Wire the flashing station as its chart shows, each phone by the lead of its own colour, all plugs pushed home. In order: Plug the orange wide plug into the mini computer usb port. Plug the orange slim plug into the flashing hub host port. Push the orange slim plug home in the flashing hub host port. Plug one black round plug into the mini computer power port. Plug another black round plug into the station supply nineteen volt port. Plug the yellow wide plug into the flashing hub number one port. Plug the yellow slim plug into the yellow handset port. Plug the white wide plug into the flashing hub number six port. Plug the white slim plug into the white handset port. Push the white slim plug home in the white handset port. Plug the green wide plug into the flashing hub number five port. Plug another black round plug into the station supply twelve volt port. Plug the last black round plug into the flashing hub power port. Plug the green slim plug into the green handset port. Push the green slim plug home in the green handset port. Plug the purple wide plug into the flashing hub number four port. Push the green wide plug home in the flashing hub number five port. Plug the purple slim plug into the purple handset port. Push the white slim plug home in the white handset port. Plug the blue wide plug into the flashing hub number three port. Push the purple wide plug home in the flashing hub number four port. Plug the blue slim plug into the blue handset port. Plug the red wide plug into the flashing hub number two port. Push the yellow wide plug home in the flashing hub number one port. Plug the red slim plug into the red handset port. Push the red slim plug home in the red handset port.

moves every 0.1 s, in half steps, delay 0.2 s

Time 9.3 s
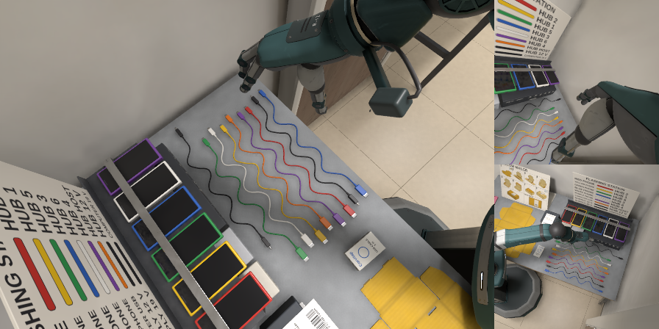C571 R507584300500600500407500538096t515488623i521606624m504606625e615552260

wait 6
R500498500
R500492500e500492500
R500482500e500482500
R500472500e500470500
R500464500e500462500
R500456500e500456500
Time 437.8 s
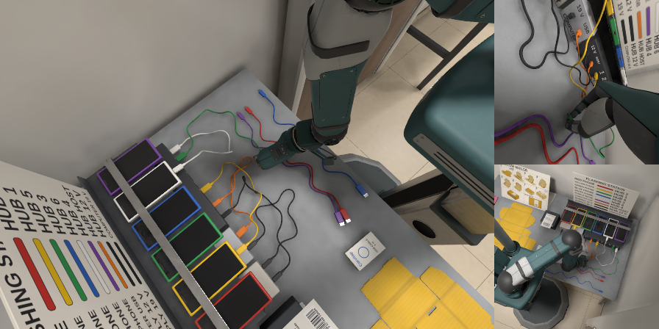C571 R502676309477591536415500447001t515534624i516557626m507544565e525539308

R509506491t500502499i500498499m500500501
Rt500501500i500501500
Rt500498500i500503500m500500499
Rt500496500i499505500
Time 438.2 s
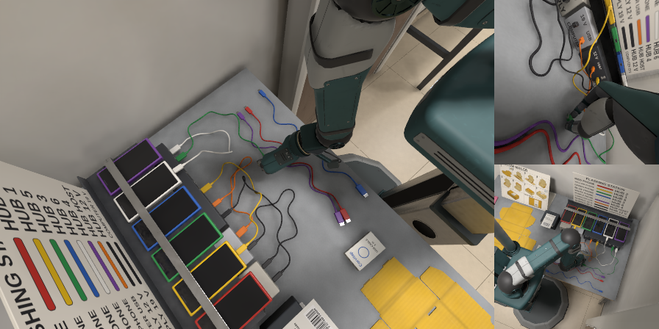C571 R504676306476590535416499445002t515533624i516558626m507544565e525540306

Rt500493500i499509500m500500502
Rt501493500i499509500m500499505
R501504497t501493500i499509500m500500505
Ri499508500m500500502
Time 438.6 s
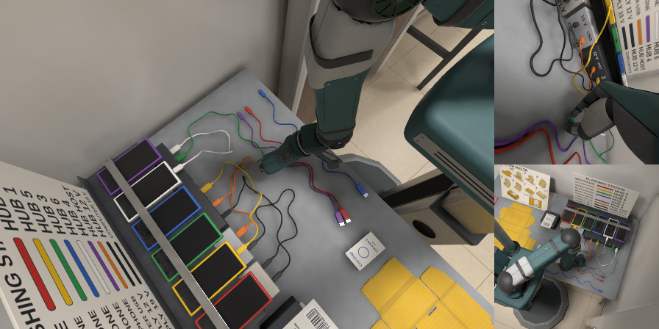C571 R504677306476590535416499445007t514530624i516560625m507544566e525540305

Rm500500502
Rt502500500i500503500m499500505
Rt502505500i501496500m499500504
Rt502509499i501492499m500500498
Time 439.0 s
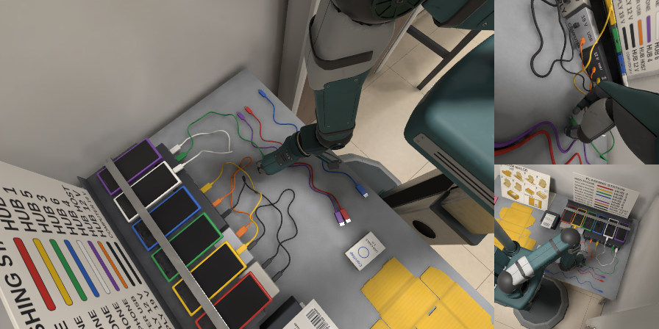C571 R504677306476591535417499445014t514526624i515567625m507544570e525540305

Rm500500497
Rm500500497
R500498500i501495499m500500497
R500488500t502504499m500500497
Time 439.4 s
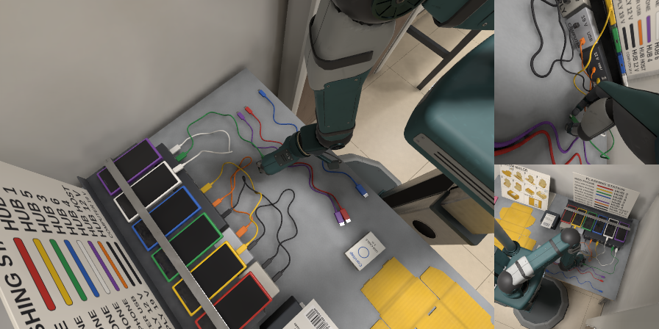C571 R504677306476591535417500445006t514532623i516562624m506544570e525540305

R498476501t501501500i500498500m500500497
R497466504t500494502i499506502m500500503
R495460507i499506502m500500504
R493456508500502500500
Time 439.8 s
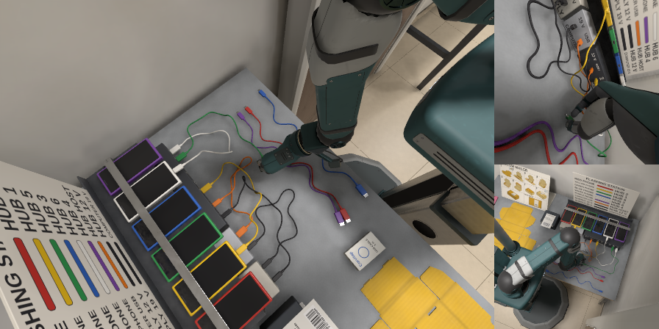C571 R504674306476591535417500445001t516535623i516559624m506544567e526538305

R495464507m500500502
Rm500500502
Rm500500502
Rm500500502
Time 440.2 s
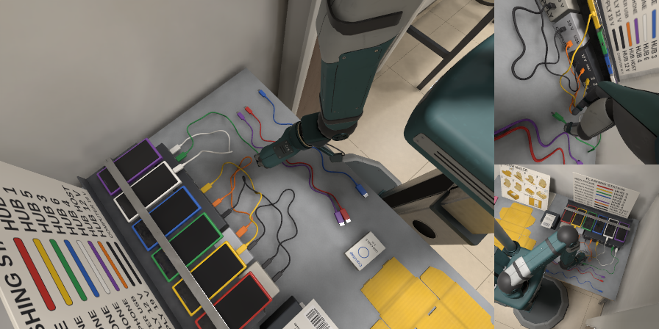C571 R503666307477591536416500446010t515529625i515565626m506543571e529529306

Rm500500502
hold
R498500501
hold
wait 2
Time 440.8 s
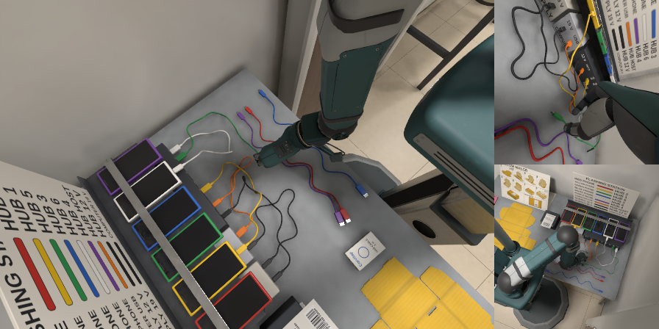C571 R503666307477591536416500446010t515529625i515565626m506543574e529529307

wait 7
R500516496
R498532492500498500500
R498540492
R500534496
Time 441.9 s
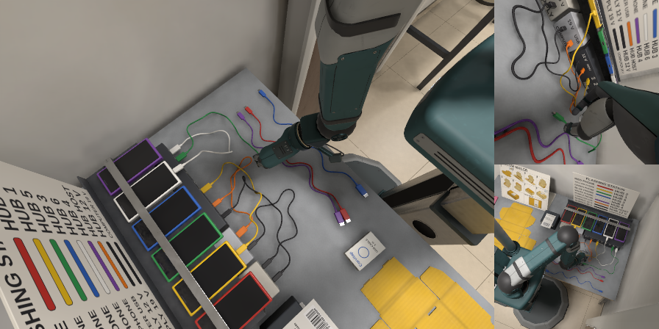C571 R503668307477591535416500446010t515529625i515565626m506543574e528530306

R502524499
R506514503
R507506508500502500500
R509502509
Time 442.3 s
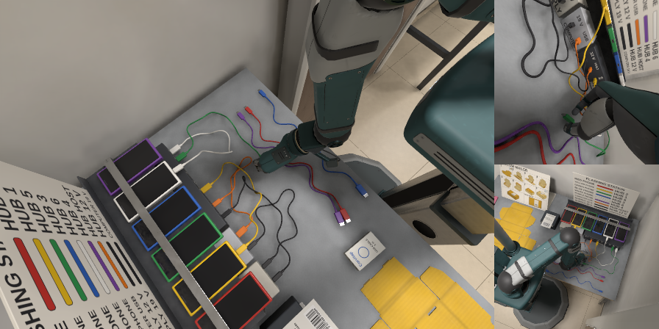C571 R502674306476591535416500445010t515529625i515565626m506543574e526537306

R508500510500502500500
R508500510500502500500
R508500511500504500500
R510498510
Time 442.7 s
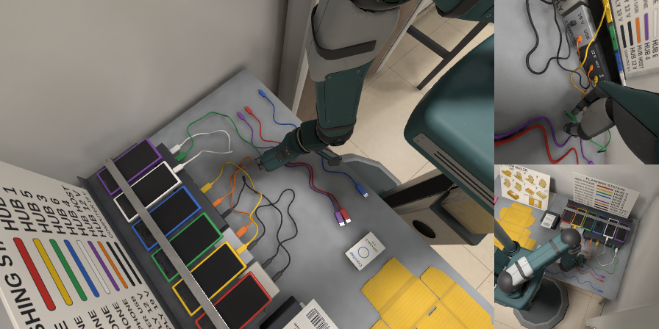C571 R504675308477590536416500446010t515529625i515565626m506543574e526538307

R509494509
R504488507500502500500
R497482504
R491476500
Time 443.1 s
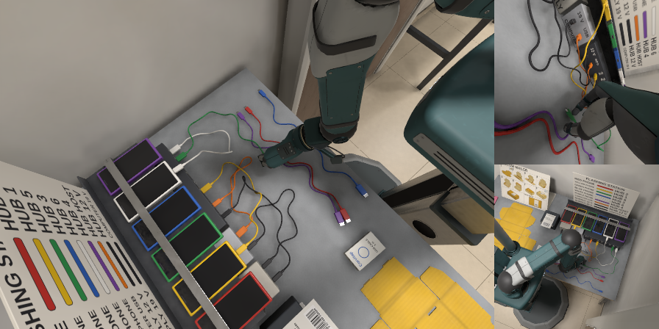C571 R506674310478591536415500448010t515529625i515565626m506543574e526538308

R479468500
R471464502
R478474501
hold
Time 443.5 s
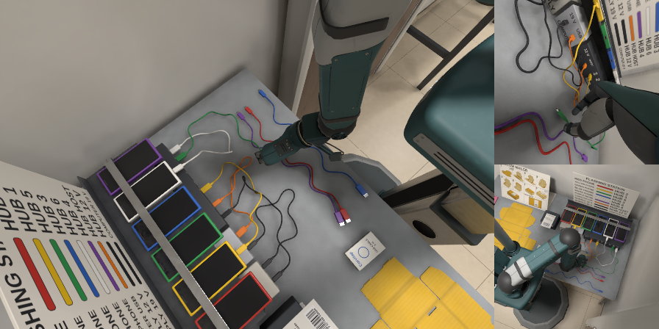C571 R503669310478591536415500448010t515529625i515565626m506543574e527533309

hold
hold
hold
hold
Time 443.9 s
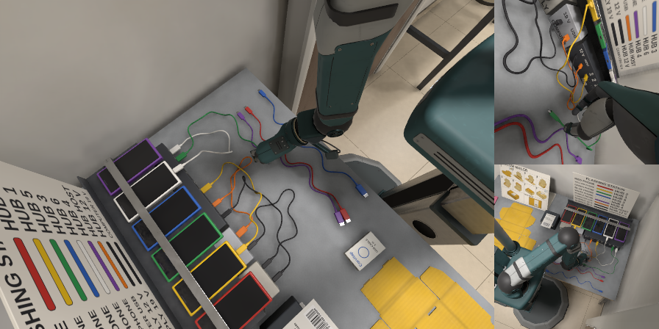C571 R501666310478591536414500448010t515529625i515565626m506543574e529529309

hold
hold
hold
hold
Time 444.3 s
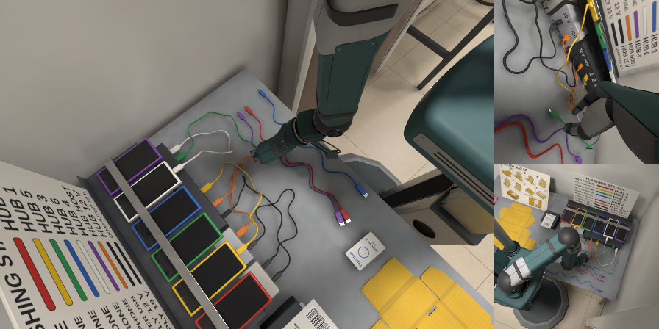C571 R501666310478591536414500448010t515529625i515565626m506543574e529529309

hold
hold
hold
R500502500
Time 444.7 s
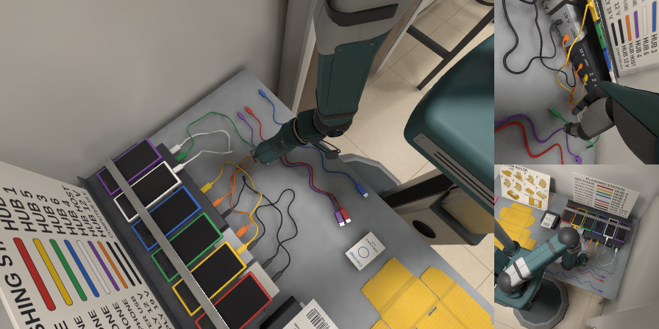C571 R501666310478591536414500448010t515529625i515565626m506543574e529529309

R500516496500498500500
R499532489
R498538488500496500500
R496534489
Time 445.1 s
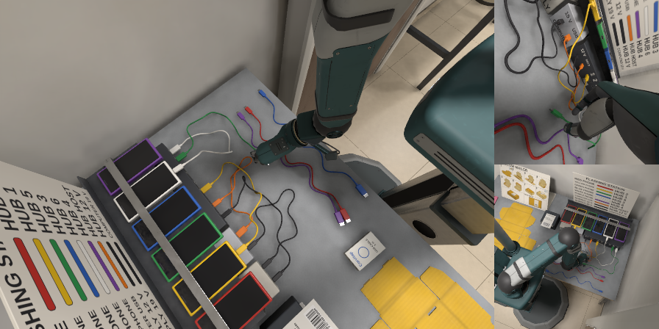C571 R501669309478591536415500448010t515529625i515565626m506543574e528530308

R498524492500498500500
R496514493
R493508492500498500500
R492502490
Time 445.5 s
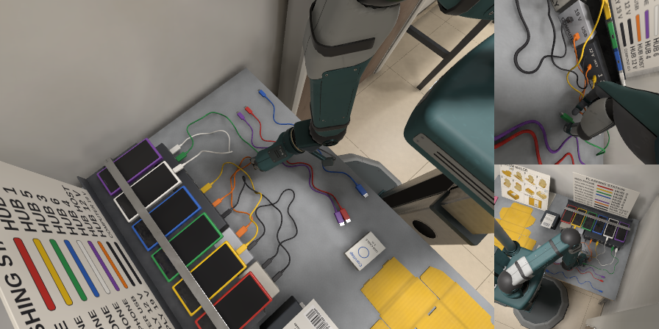C571 R500675307477591536416500446010t515529625i515565626m506543574e526537307

R492500489500498500500
R492498489500498500500
R492500489500498500500
R491500491500498500500
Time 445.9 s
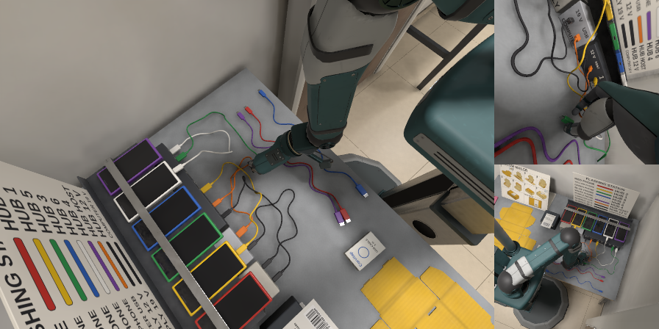C571 R498675305477591535417500445010t515529625i515565626m506543574e526538306

R491500491500498500500
R492498490500498500500
R493494492500498500500
R497488495
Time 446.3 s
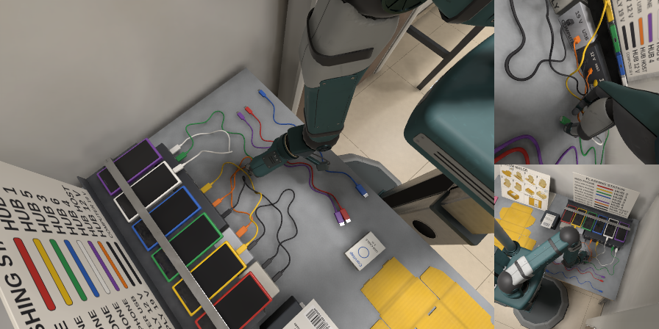C571 R497675304476591535417500444010t515529625i515565626m506543574e526538304

R501480502
R505472509500502500500
R511464519500504500500
R514464526500506500500
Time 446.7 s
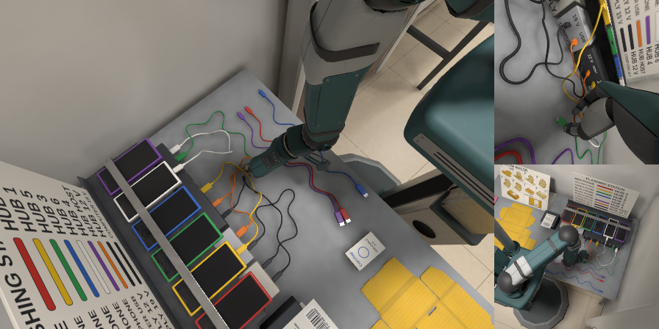C571 R496672303476591535418500443010t515529625i515565626m506543574e527536304

R511476519
R503490510
hold
hold
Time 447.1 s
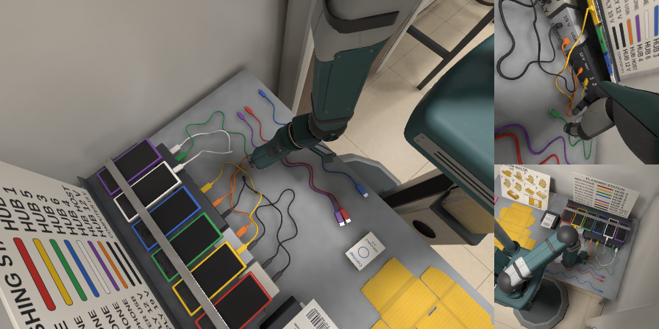C571 R498667307477591535416500446010t515529625i515565626m506543574e529529306

hold
hold
hold
Rt500499500i500502500
Rt499490502i499510502
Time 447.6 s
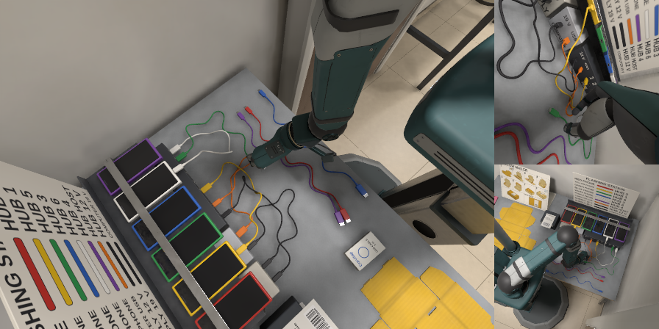C571 R498666307477591536416500446010t515529625i515565626m506543574e529529307

Rt499476502i499526502
Rt500469500i499529500
Rt501469497i500524498
Rt501479496i501519496
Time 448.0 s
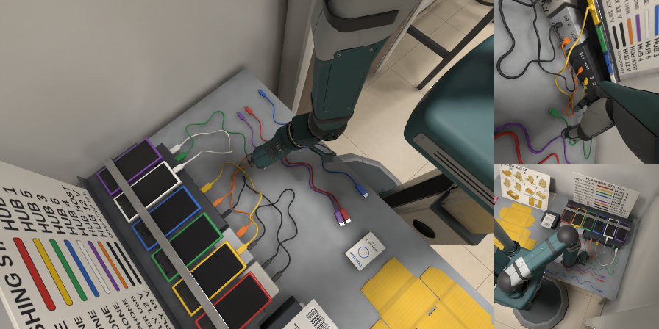C571 R498666307477591536416500446024t515520627i515575628m506543574e529529307

hold
hold
hold
Rt500499500
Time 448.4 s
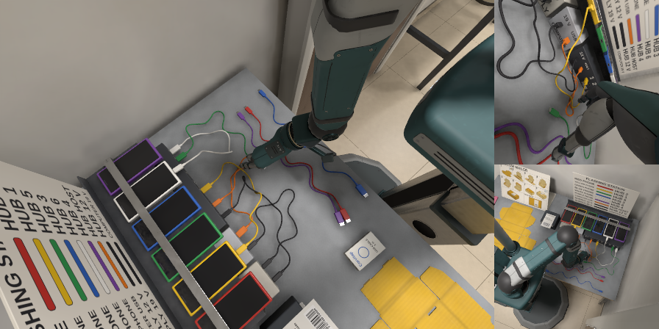C571 R498667307477591536416500446069t515489623i515603624m506543574e529529307

R501494497t500510501i500493501
R502466478501494502500t500516500i500487501
R503438455501486502500t500513501i500488501
R506438428504478503500t500509501
R507456409504472503500i500493490
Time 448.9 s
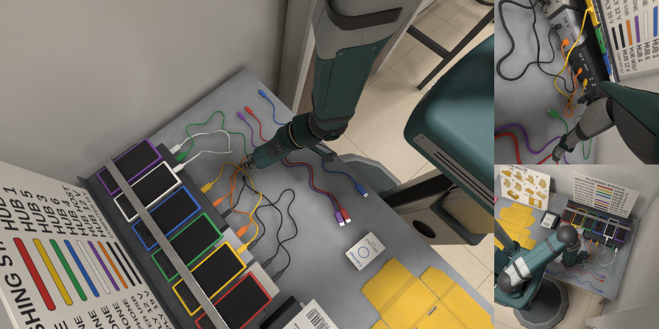C571 R498664306476590535417500445061t515494624i515597626m506543574e530527306

R507464400504470503500t500500498i500491486
R504464404502472504500t500503494i500489483
R506474435501482502500t500508488i501491489
Rt500511483i501490495
